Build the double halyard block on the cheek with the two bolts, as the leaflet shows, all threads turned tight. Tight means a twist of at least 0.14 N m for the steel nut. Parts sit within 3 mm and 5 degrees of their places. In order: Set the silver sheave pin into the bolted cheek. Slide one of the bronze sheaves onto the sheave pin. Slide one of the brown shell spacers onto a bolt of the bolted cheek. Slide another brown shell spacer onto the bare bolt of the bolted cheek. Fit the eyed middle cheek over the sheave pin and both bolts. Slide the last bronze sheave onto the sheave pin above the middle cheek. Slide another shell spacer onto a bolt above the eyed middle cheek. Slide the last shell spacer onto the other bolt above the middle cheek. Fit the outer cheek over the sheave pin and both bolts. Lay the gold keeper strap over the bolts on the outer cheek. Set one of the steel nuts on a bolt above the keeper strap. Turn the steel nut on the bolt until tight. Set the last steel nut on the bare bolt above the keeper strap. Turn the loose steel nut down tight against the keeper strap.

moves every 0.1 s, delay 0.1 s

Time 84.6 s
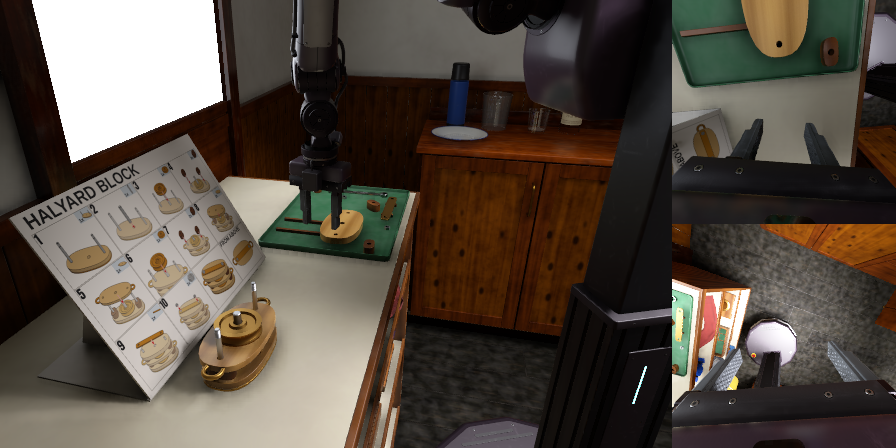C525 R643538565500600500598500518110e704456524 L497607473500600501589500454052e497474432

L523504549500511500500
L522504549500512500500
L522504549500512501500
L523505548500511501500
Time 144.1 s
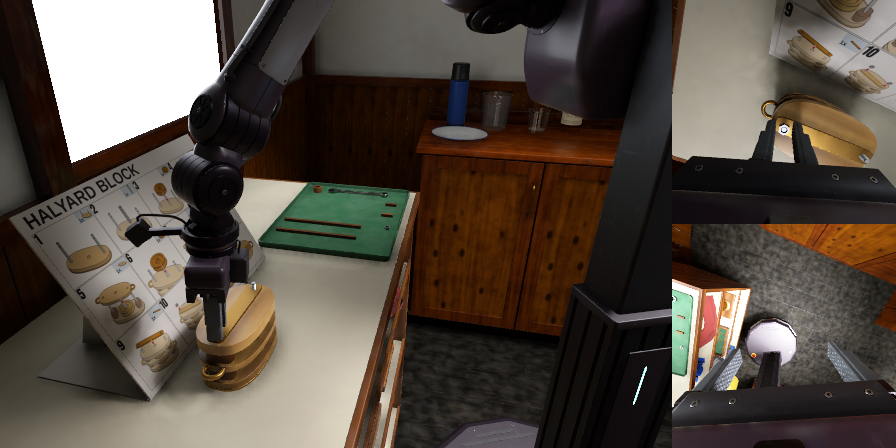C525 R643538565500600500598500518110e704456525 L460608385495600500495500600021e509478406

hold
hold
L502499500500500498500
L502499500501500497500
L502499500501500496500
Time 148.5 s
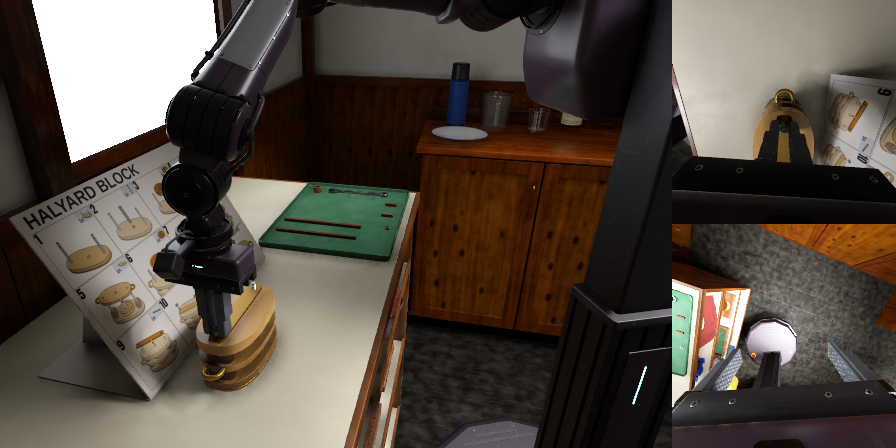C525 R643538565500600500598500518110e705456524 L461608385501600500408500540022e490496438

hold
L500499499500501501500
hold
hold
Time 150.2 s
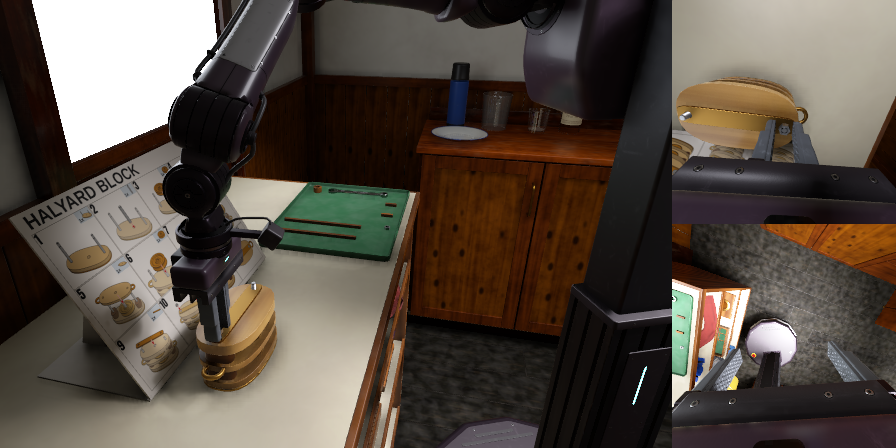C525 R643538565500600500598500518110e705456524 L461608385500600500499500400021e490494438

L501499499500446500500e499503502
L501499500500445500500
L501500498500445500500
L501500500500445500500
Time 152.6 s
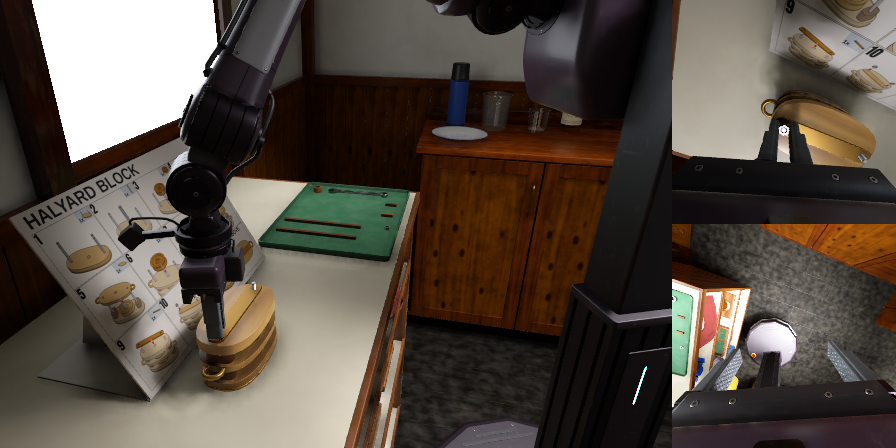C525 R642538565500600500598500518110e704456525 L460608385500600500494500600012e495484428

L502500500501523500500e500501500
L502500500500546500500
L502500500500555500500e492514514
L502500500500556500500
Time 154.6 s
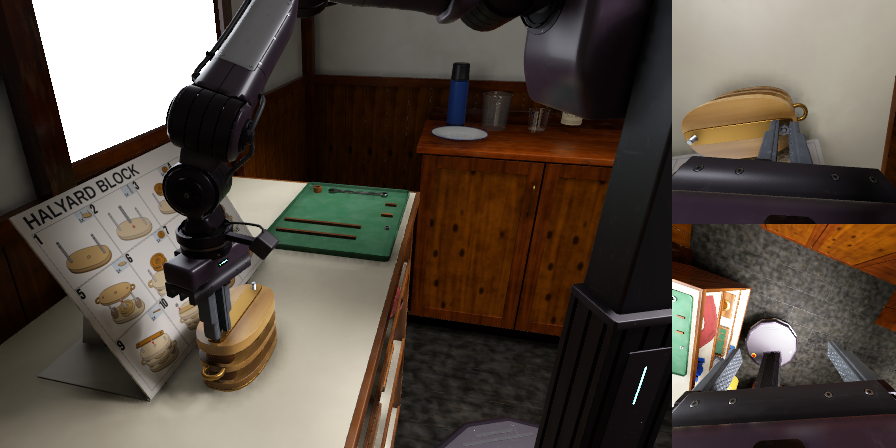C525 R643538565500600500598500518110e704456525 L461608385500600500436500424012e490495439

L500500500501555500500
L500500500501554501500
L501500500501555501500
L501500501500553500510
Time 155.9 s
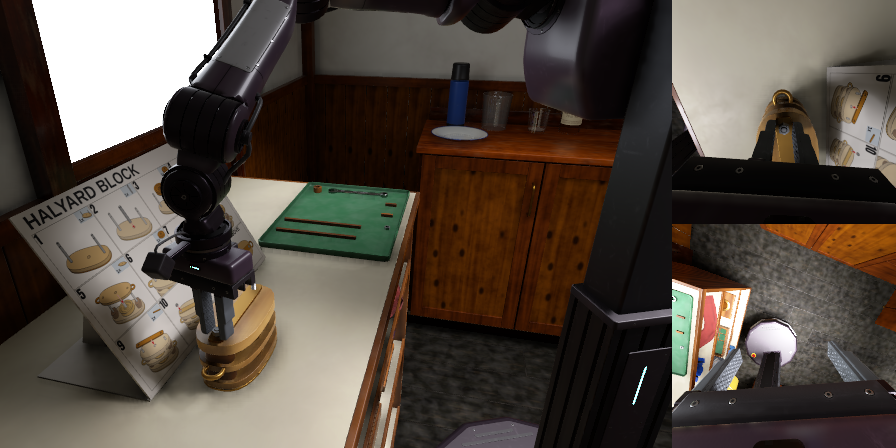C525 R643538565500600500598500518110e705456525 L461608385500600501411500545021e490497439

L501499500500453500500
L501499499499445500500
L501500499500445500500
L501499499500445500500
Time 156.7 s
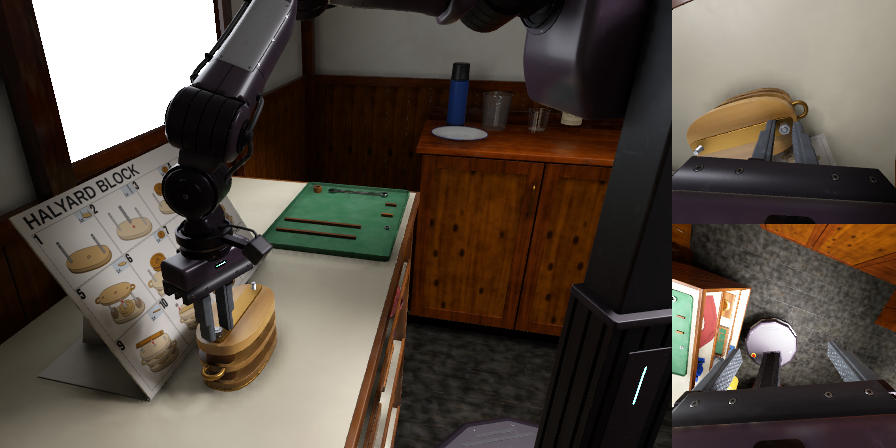C525 R643538565500600500598500518110e705456525 L461608385500600500459500409021e490496439

L501499499500445500500
L501499499500445500500
L501499499500445500500
L501499499500446500500
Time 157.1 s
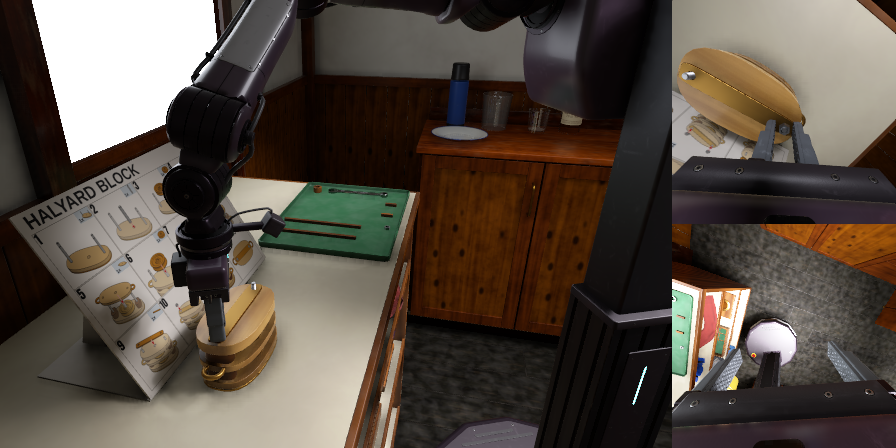C525 R643538565500600500598500518110e705456525 L461608385500600500540500408021e490495438

L501500499500446500500
L501500499500445500500
L501499499500445499500
L501499499500445499500
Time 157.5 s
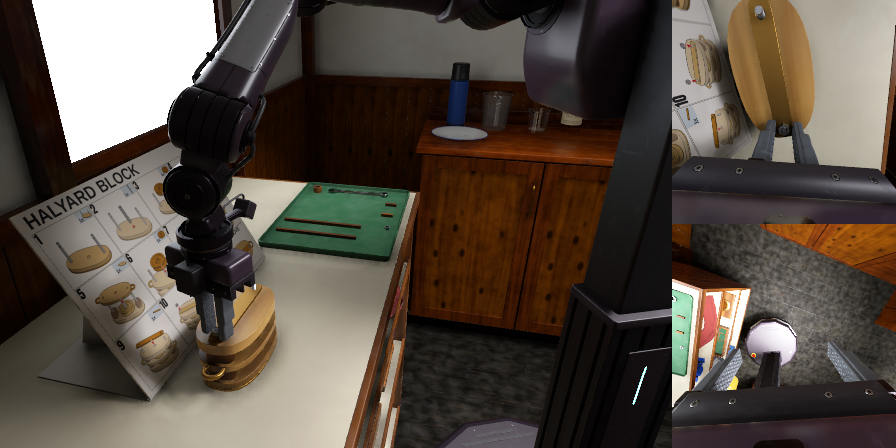C525 R643538565500600500598500518110e705456525 L461608385500600500595500468021e490495438

L502499499500445500500
L502499499500445500500
L501499499500446500500
L501500500500446500500
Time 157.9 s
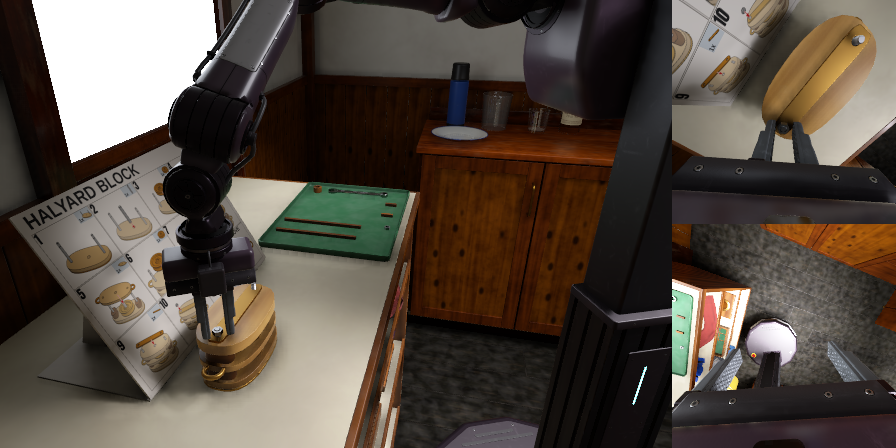C525 R643538565500600500598500518110e705456525 L461608385500600500592500540021e490494437

L501499499500447500500
L501499499500456500500
L501499499500466500500e500501500
L501500500500471500500
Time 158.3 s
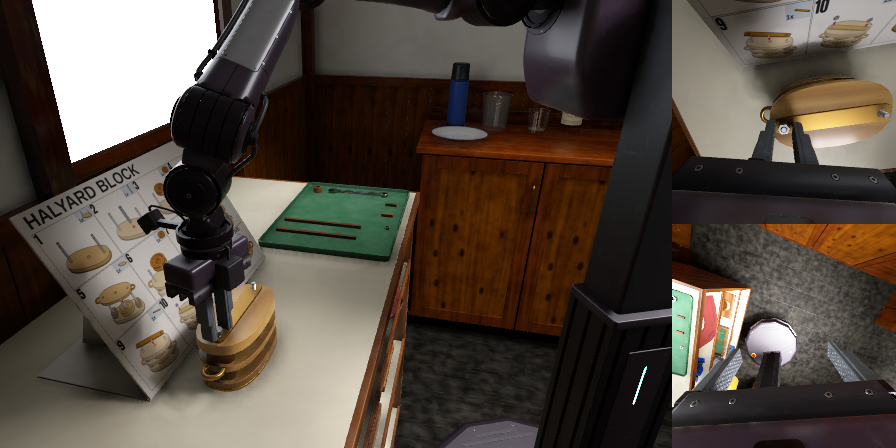C525 R643538565500600500598500518110e705456525 L461608385500600500542500591021e491493437

L501499500500473500479e502494494
L500499500501478500500e506484485
L501499499501483500500e508482481
L502499498500485500500e509483480
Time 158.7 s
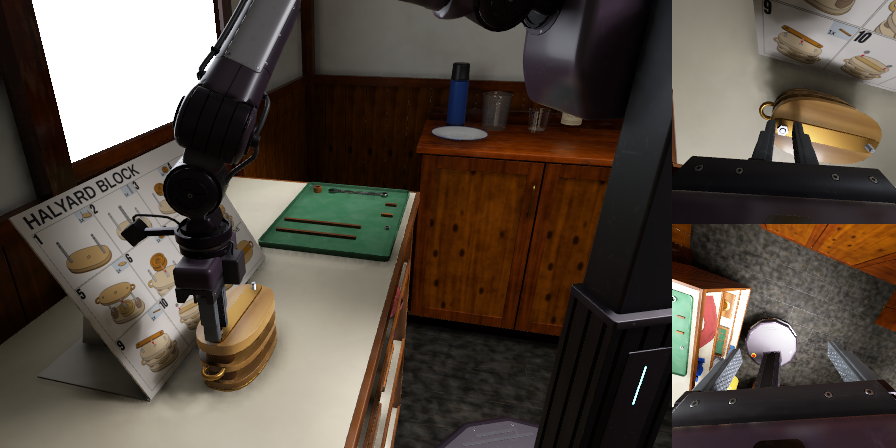C525 R643538565500600500598500518110e705456525 L460608385500600501503499600014e493488432

L502499500500489500500e508486485
L502499500
hold
hold
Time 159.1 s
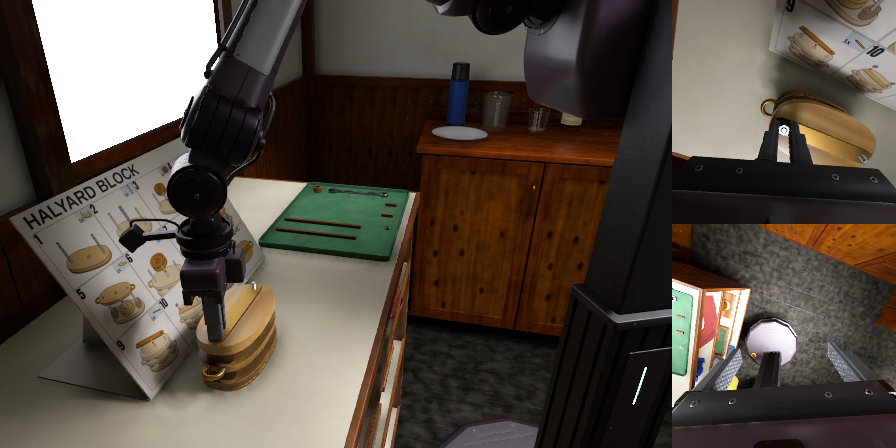C525 R643538565500600500598500518110e704456525 L461608385500600500493500600012e495484428

hold
hold
L502499499500523500500e499502501
L502499499500547500500
L502499499500555500500
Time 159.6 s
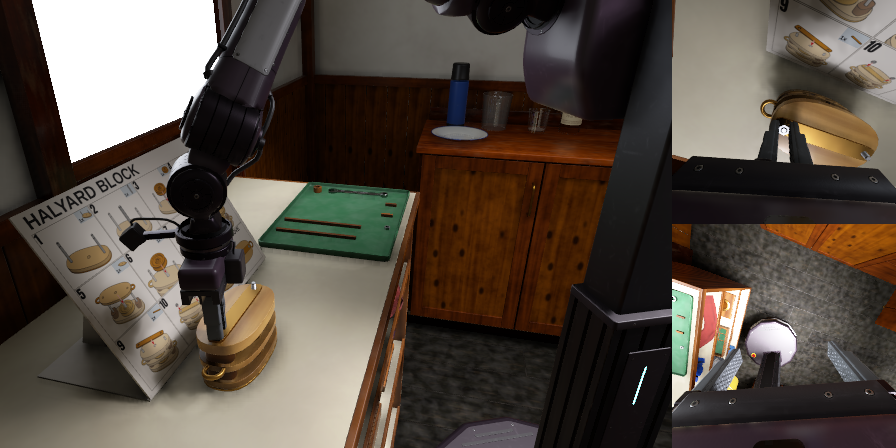C525 R643538565500600500598500518110e705456525 L461608385500600501518499598012e494485429

L502499499500555500500
L502499499500555500500
L502499499500554501500
L502500499500554501500
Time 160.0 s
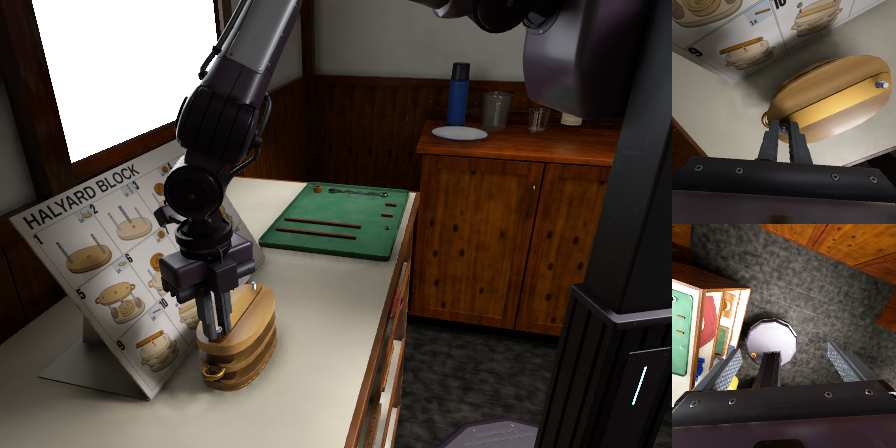C525 R643538565500600500598500518110e705456525 L461608385500600501585500553012e492489433

L501500499500555500500
L501499499500555500500
L501499499500555501500e497511508
L501500499500555501500e496512511
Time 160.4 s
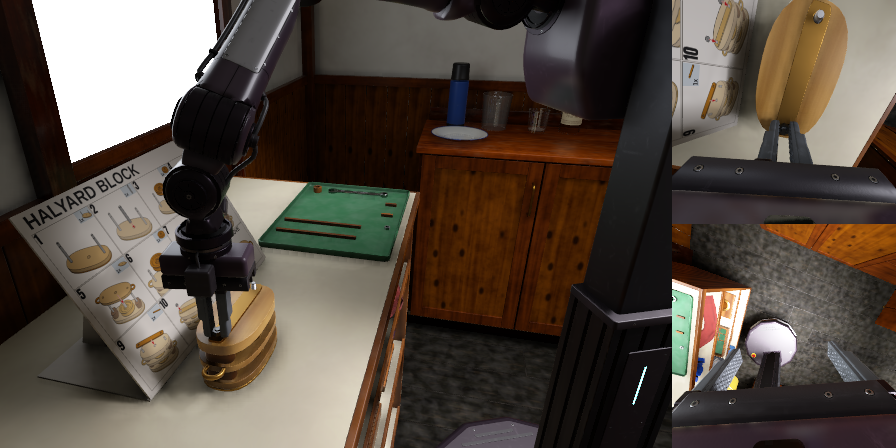C525 R643538565500600500598500518110e705456525 L461608385500600501596500472012e491493437

L501500499500555501500
L501500499500554501500
L501500499500554501500
L501500499500555500500
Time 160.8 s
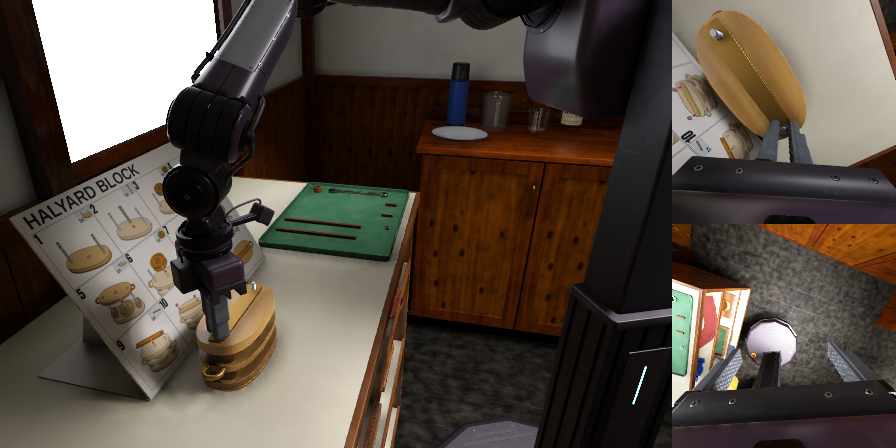C525 R643538565500600500598500518110e705456525 L461608385500600500544500410012e490495438

L501500499500555500500
L501500499501555501500
L501500499501555501500
L501500499500554500500
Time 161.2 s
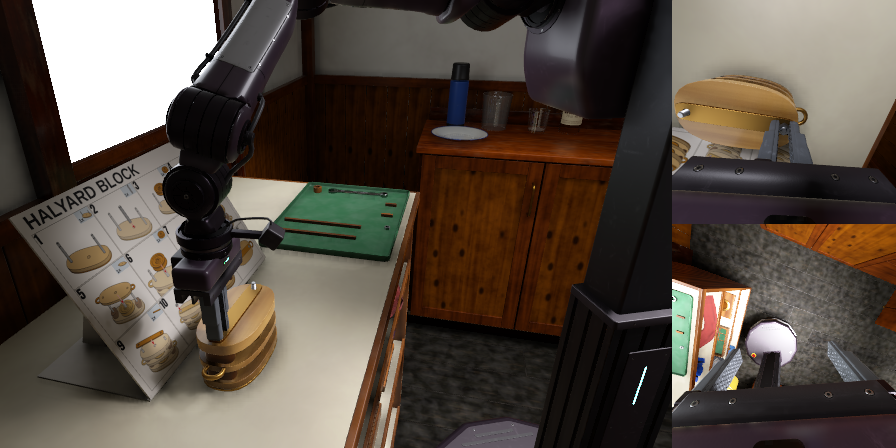C525 R643538565500600500598500518110e705456525 L461609385500600501462500408012e490496439

L501500499500555500500
L501500499500555500500
L501500500500555501500
L501500500500555501500
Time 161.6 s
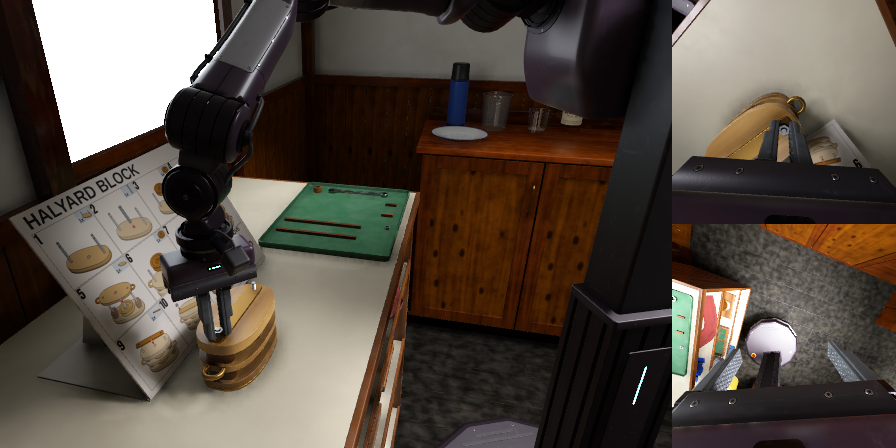C525 R643538565500600500598500518110e705456525 L461609385500600500406500466012e490497439

L501500500500553500510
L501500500500543500509
L502500500501531500500
L502499500501516500500
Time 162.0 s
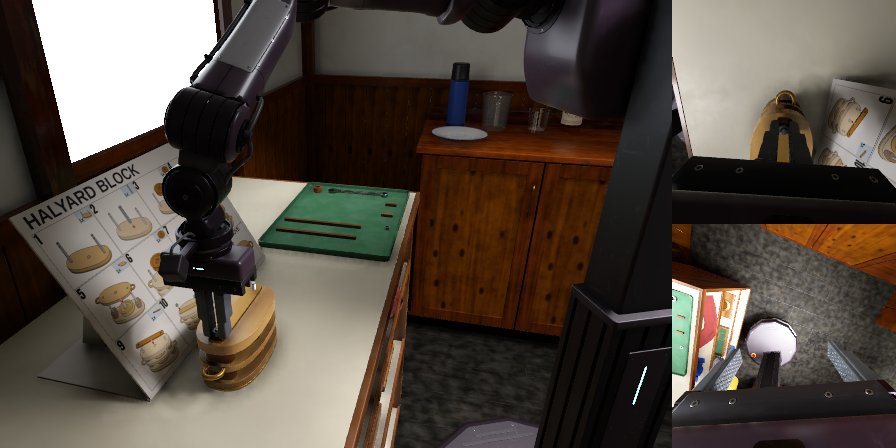C525 R643538565500600500598500518110e705456525 L461609385500600500405500531012e490497439

L502499500500505500500
hold
hold
hold
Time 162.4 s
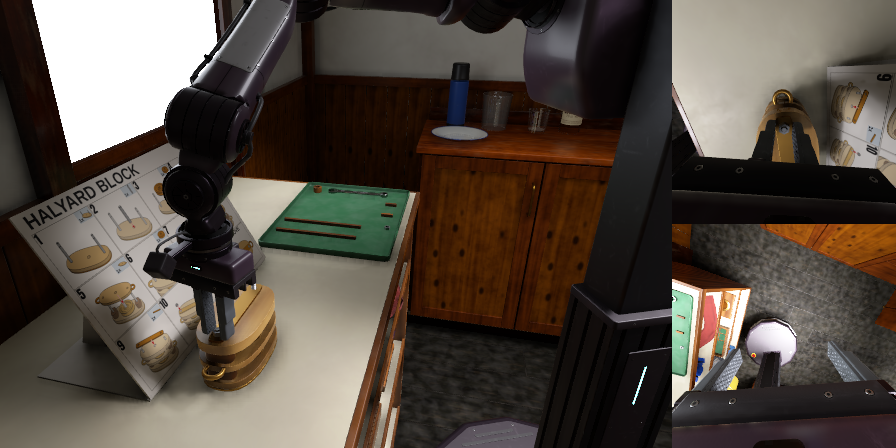C525 R643538565500600500598500518110e705456525 L461609385500600500411500545021e490497440

hold
L501500499500477500500
L501500499500453500500
L501499499500445500500
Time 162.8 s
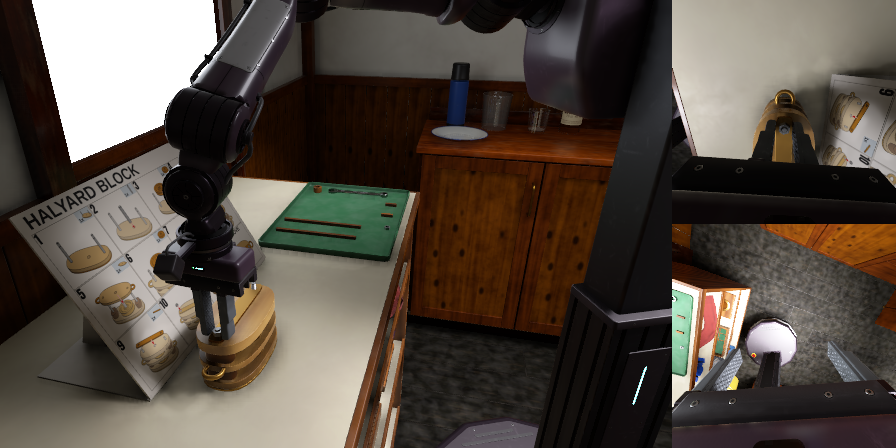C525 R643538565500600500598500518110e705456525 L461609385500600500401500511021e490497439

L501499498500446500500
L501499499500446500500
L501499499500445500500
L501499499500445500500
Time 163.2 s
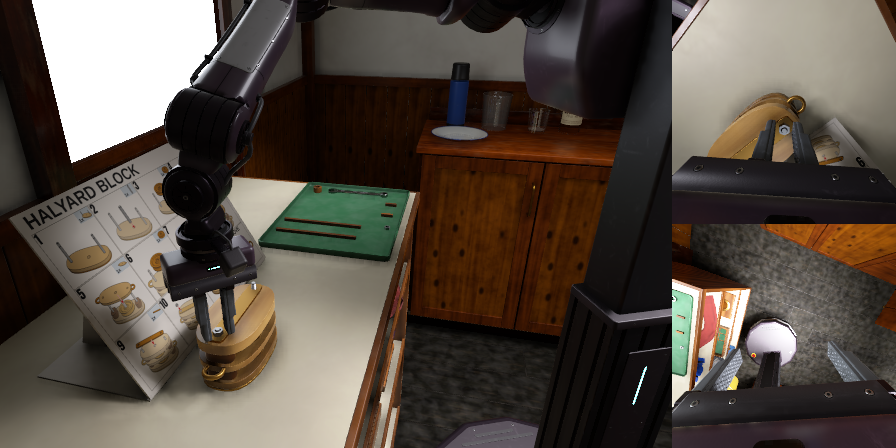C525 R643538565500600500598500518110e705456525 L461609385500600500425500434021e490497439

L501500499500445500500
L501500499500445500500
L501499499500445500500
L501499499500445500500
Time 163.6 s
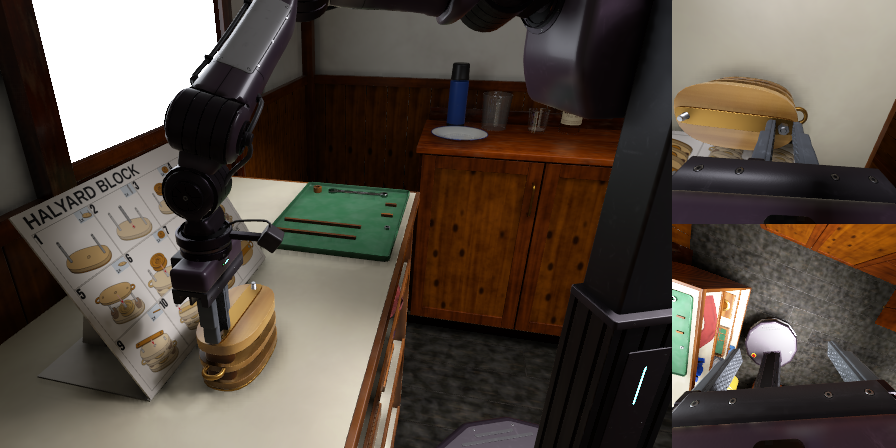C525 R643538565500600500598500518110e705456525 L461609385500600500499500400021e490497439

L501499499500445500500
L501499499500446500500
L501499499500446500500
L501499499500445500500
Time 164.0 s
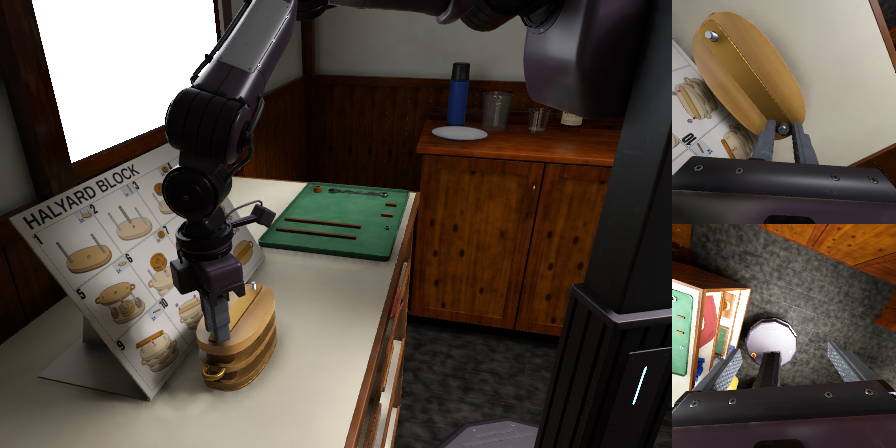C525 R643538565500600500598500518110e705456525 L461609385500600501573500432021e490496438

L501499499500445500500
L501499499500445500500
L501499499500445499500
L501500500500445499500
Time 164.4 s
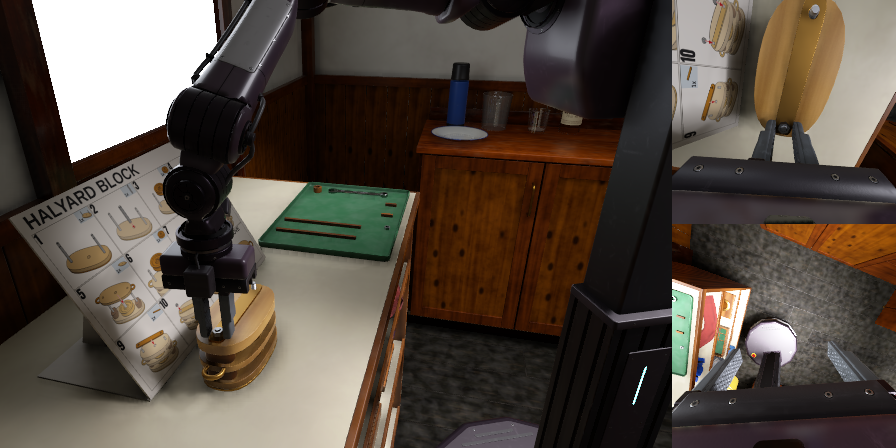C525 R643538565500600500598500518110e705456525 L461609385500600500600500510021e490496438

L501500499500445500500
L501499499500445500500e501495497
L501499499500448500500
L501499499500459500500
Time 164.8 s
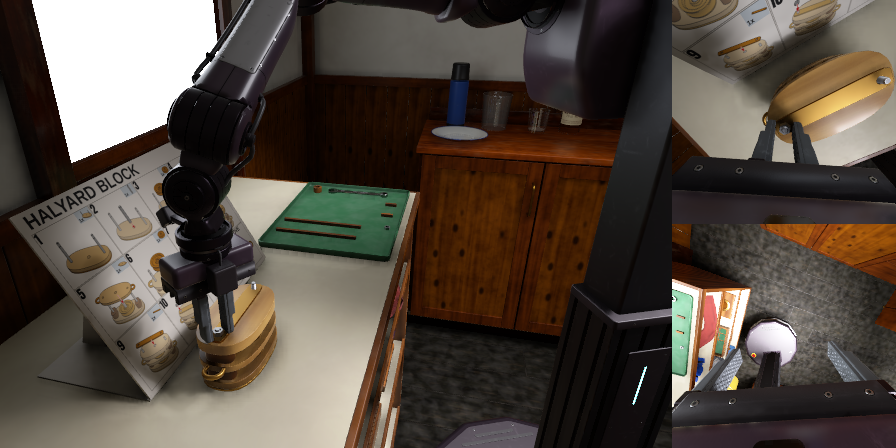C525 R643538565500600500598500518110e705456525 L461609385500600500560500580021e490494437

L501499499500472500500
L501499499500478500500
L501499499500478500500
L500499499500479500479e502493495
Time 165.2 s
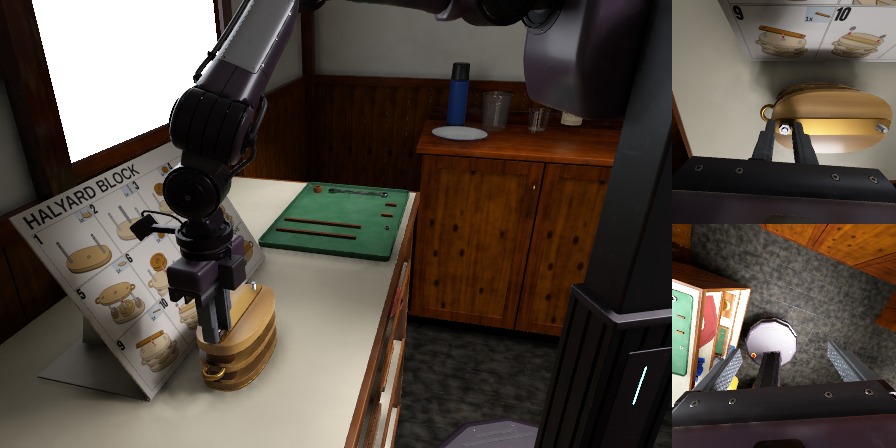C525 R643538565500600500598500518110e705456525 L461609385500600500525500597021e490493437

L500499500500481500500e506483485
L501499500500483500500e508480481
L503499498500484500500e509483480
L502500499500489500500e507489486
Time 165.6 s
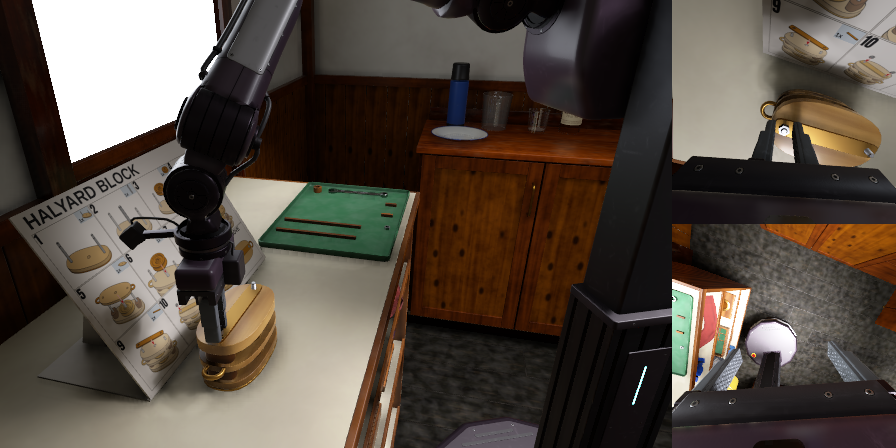C525 R643538565500600500598500518110e705456525 L460609385500600500498500600013e494486429

L502500499500495500500
hold
hold
hold
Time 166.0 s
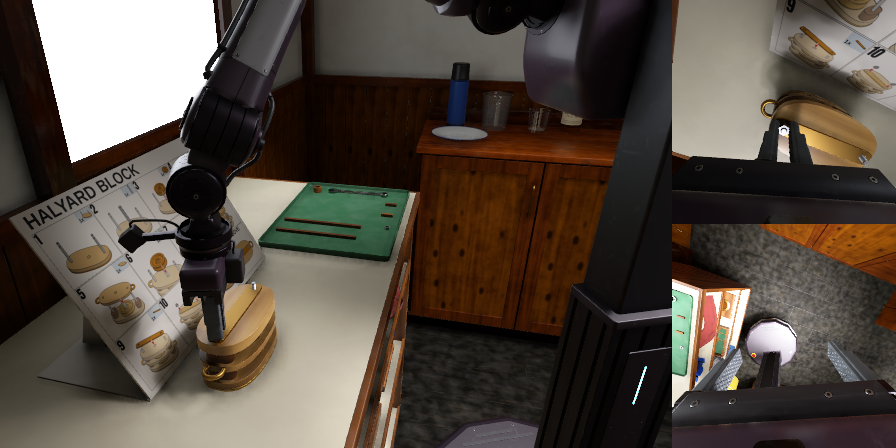C525 R643538565500600500598500518110e705456525 L460609385500600500493500600012e495484428

hold
L502500499500524500500e498504503
L502500499500547500500
L502500498500555500500
L502500498500556500500
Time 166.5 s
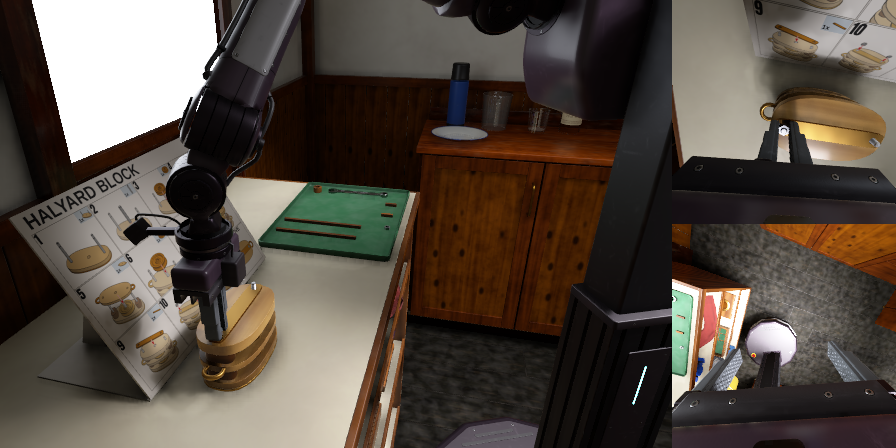C525 R643538565500600500598500518110e705456524 L460609385500600500527500596012e494485429

L502500498500556500500
L502500498500556500500
L501500497500556501500
L501500497500556501500
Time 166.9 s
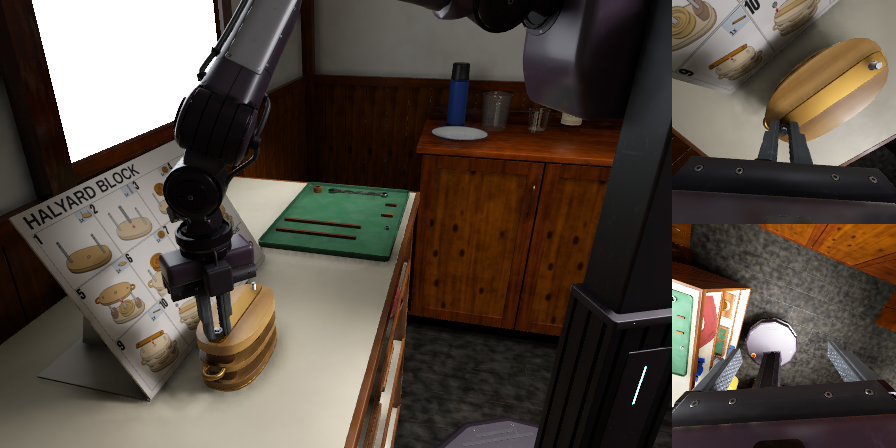C525 R643538565500600500598500518110e705456524 L461609385500600501594499535012e491491434

L501500497499556501500
L501500497499556501500e497510509
L501500497500556501500
L500500497500555501500
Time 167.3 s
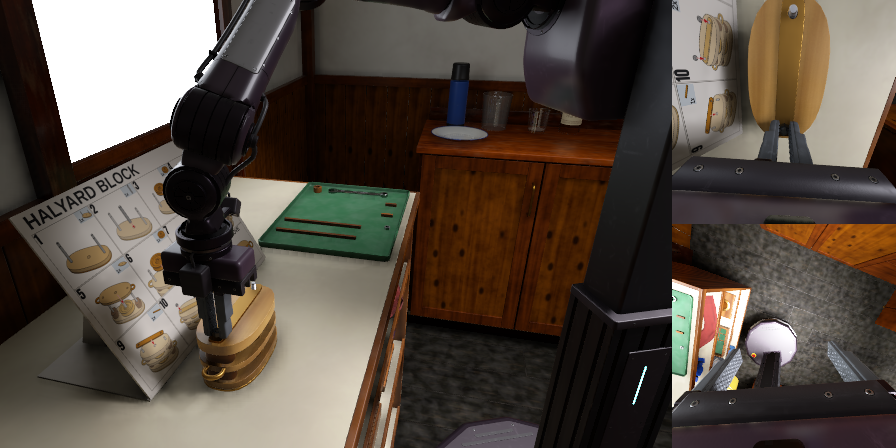C525 R643538565500600500598500518110e705456524 L461609385500600501588500453012e490495437

L500500497500555501500
L500500497500556501500
L500500497500556501500
L500500498500556501500
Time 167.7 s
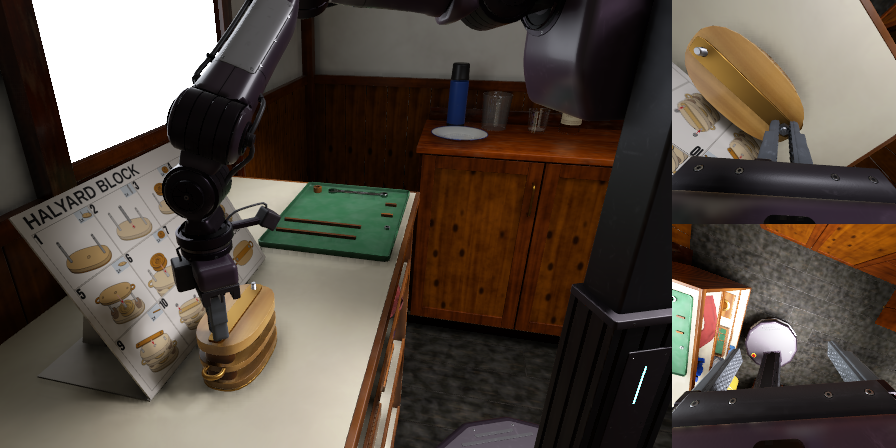C525 R643538565500600500598500518110e705456524 L461609385501600501525500403012e490496438

L500500498500556501500
L500500498500556501500
L500500498500556501500
L500500499500556501500
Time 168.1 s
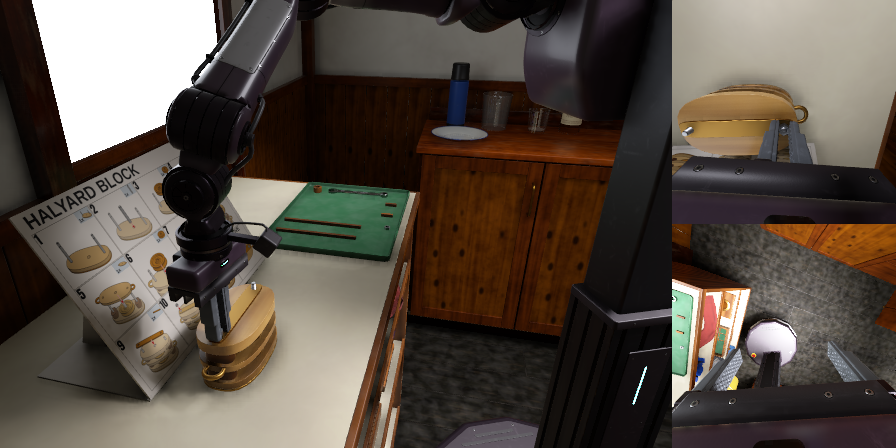C525 R643538565500600500598500518110e704456524 L461609385501600500444501417012e490496438

L500500499501555501500
L500500499501555501500
L500500499500555501500
L501500499500553501510
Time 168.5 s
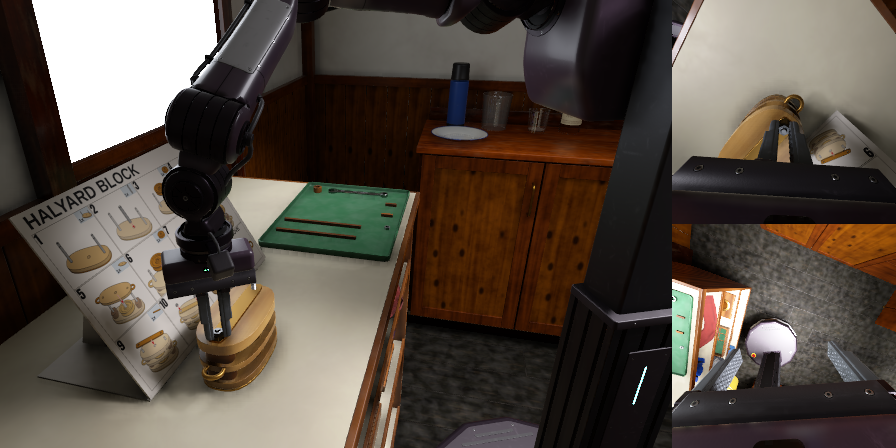C525 R643538565500600500598500518110e704456524 L461609385500600500401500486012e490497439

L501500499501543500509
L501500499500531500500
L501500499500517500500
hold
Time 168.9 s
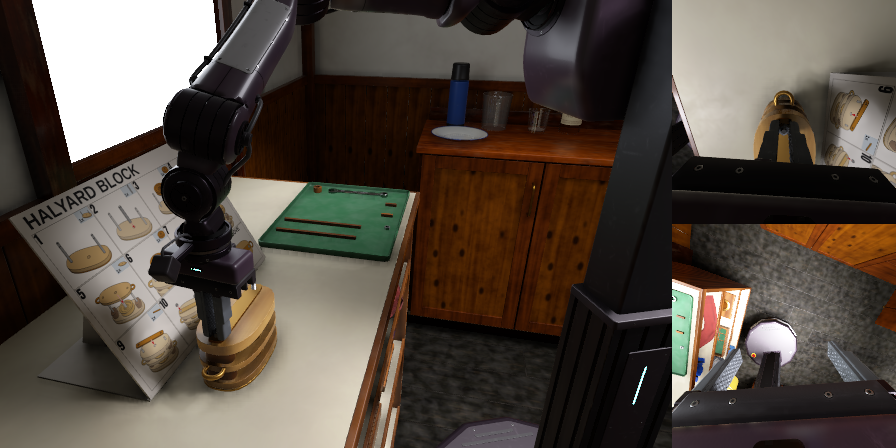C525 R643538565500600500598500518110e704456524 L461609385500600500408500540012e490497439

hold
hold
hold
hold
L501499500500477500500
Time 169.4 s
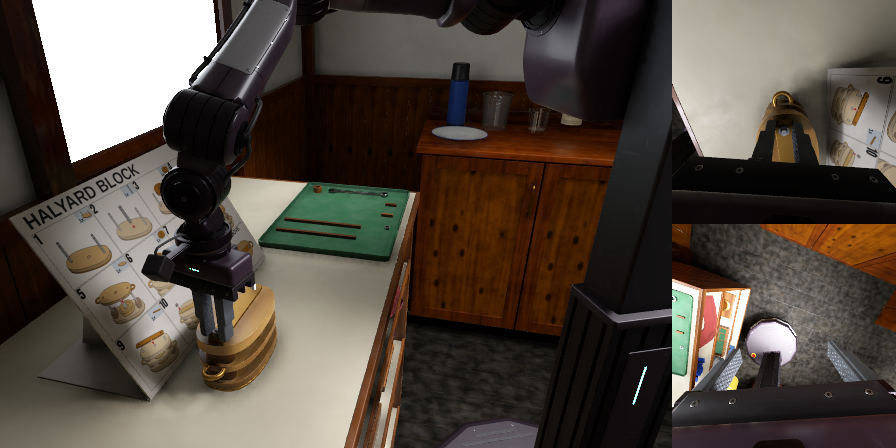C525 R643538565500600500598500518110e705456524 L461609385500600500410500544021e490498439

L501499499500454500500
L502500499500446500500
L502500500500445500500
L501499499500445500500
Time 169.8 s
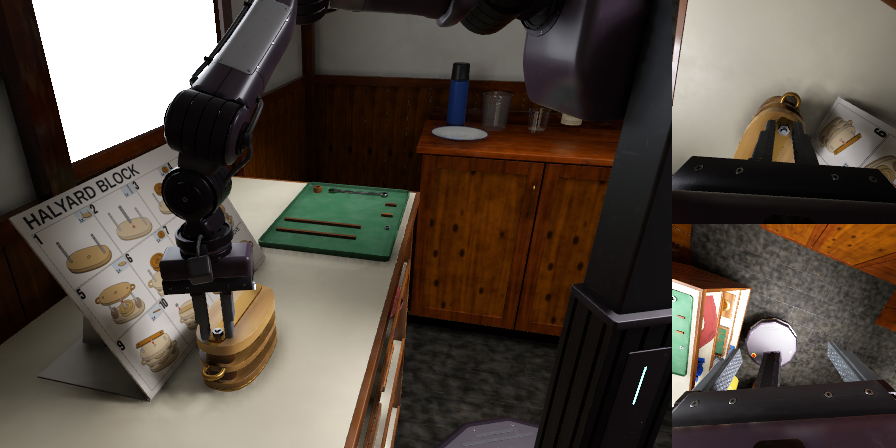C525 R643538565500600500598500518110e705456524 L461609385500600500405500470021e490497439

L501499499500445500500
L501499500500446500500
L501499500500445500500
L501499499500445500500
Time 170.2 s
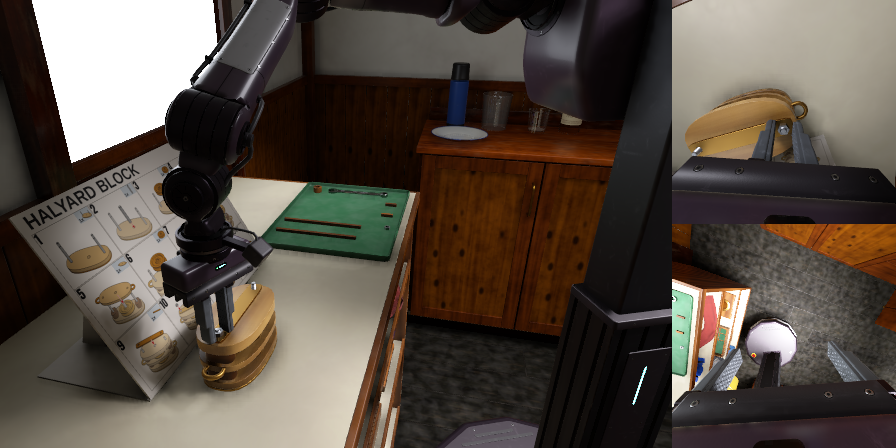C525 R643538565500600500598500518110e705456524 L461609385500600500459500409021e490497439

L501499499500445500500
L501499499500445500500
L501500499500445500500
L501500499500446500500
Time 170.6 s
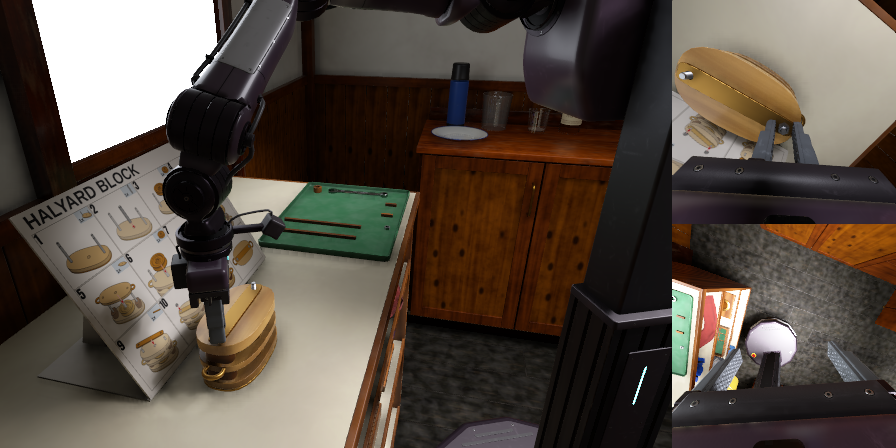C525 R643538565500600500598500518110e705456524 L461609385500600501530501405021e490496438

L501499499500446500500
L501499500500445499500
L501499500500445499500
L501499499500446500500
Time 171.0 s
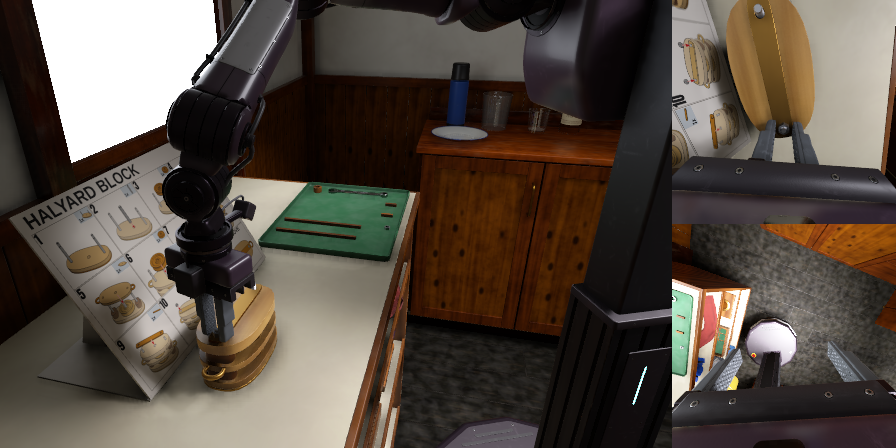C525 R643538565500600500598500518110e705456524 L461609385500600500591500459021e490496438

L502499499500445500500
L502500499500445500500
L501500499500445500500e499501502
L501499500500445500500
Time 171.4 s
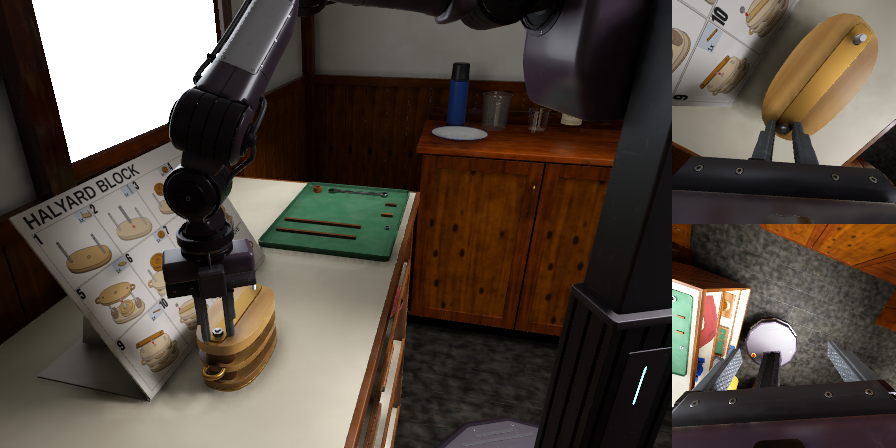C525 R643538565500600500598500518110e705456524 L461609385500600500592500540021e490495437

L502499499500448499500
L501500500501462500500
L501499498500477500500
L501499499500484500500
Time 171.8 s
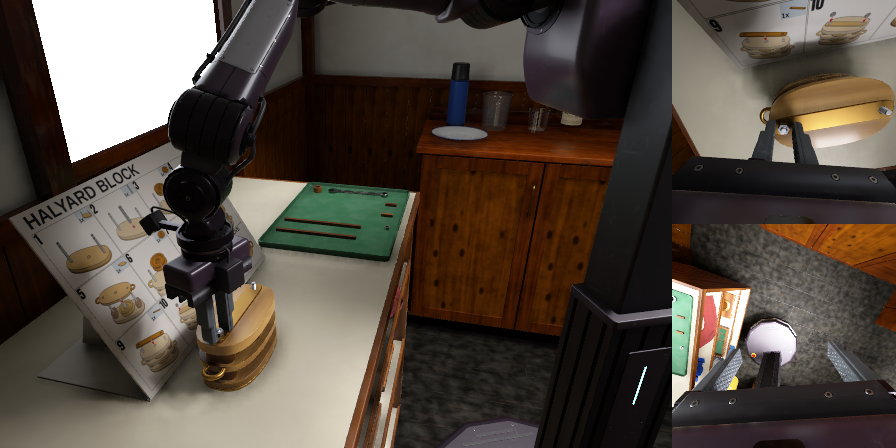C525 R643538565500600500598500518110e705456525 L461609385500600500545500589021e490495438

L501499499500485500500
L501499499500485500500
L501499500500485500500e501496498
L501499500500485500479e503489492
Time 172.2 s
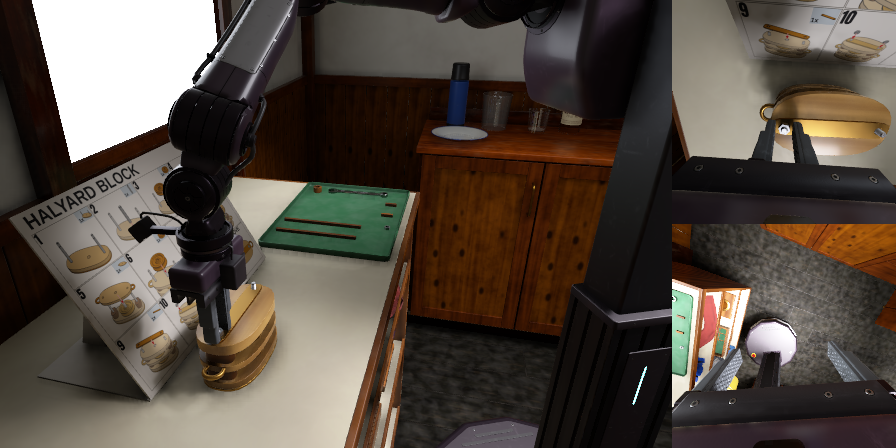C525 R643538565500600500598500518110e705456525 L461609385500600500523500597021e490494437

L500499500500485500500e506482484
L501499499500484500500e508480481
L502500499500484500500e509482480
L502500499500488500500e508487484
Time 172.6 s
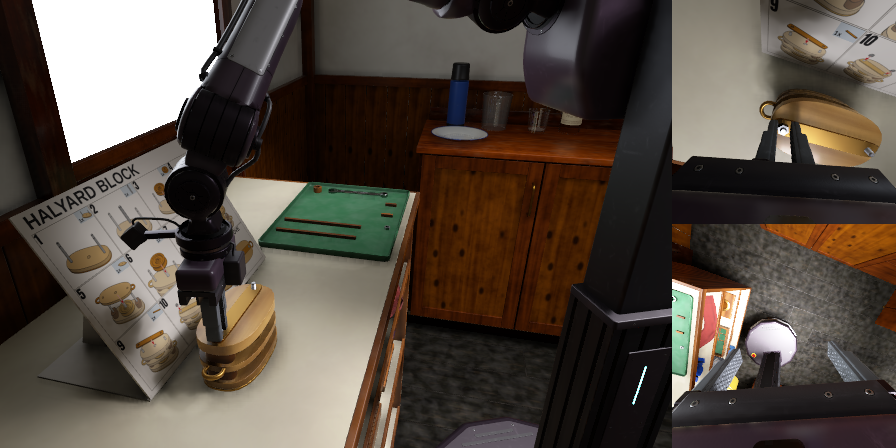C525 R643538565500600500598500518110e705456525 L461609385500600500499500600012e494486430

hold
L502500500500499500500
hold
hold
